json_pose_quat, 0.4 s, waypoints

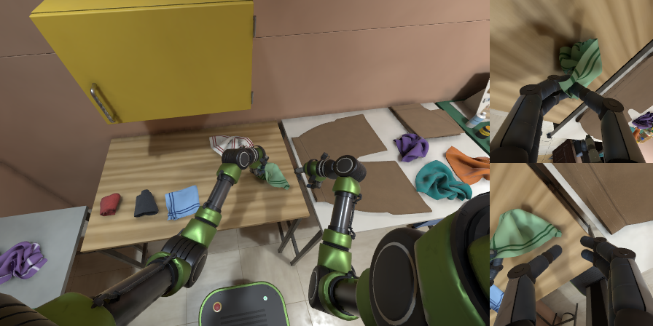R 506 -325 905, 23 3 -97, -60 -79 -17, 28, tips 0 -23 146, 12 22 147, -12 22 147. L 605 -164 884, 12 -30 -95, 61 -73 31, 0, tips 0 5 143, 12 -6 145, -12 -6 145. Base. Head -9 54. Camera 106 -13 1654, 57 -9 -82, -15 -99 0
{"right": {"position": [0.506, -0.325, 0.905], "rotation": [0.054, -0.939, 0.323, -0.104], "gripper": 0.028, "thumb": [0.000, -0.023, 0.146], "index": [0.012, 0.022, 0.147], "middle": [-0.012, 0.022, 0.147]}, "left": {"position": [0.605, -0.164, 0.884], "rotation": [0.163, 0.929, 0.331, 0.009], "gripper": 0.000, "thumb": [0.000, 0.005, 0.143], "index": [0.012, -0.006, 0.145], "middle": [-0.012, -0.006, 0.145]}, "base": [0.000, 0.000, 0.000], "head": [-0.152, 0.951]}

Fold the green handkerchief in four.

{"right": {"position": [0.510, -0.306, 0.903], "rotation": [0.040, -0.941, 0.322, -0.092], "gripper": 0.027}, "left": {"position": [0.594, -0.123, 0.900], "rotation": [0.111, 0.942, 0.316, 0.026], "thumb": [0.000, 0.000, 0.141], "index": [0.012, -0.003, 0.143], "middle": [-0.012, -0.002, 0.143]}, "head": [-0.152, 0.949]}
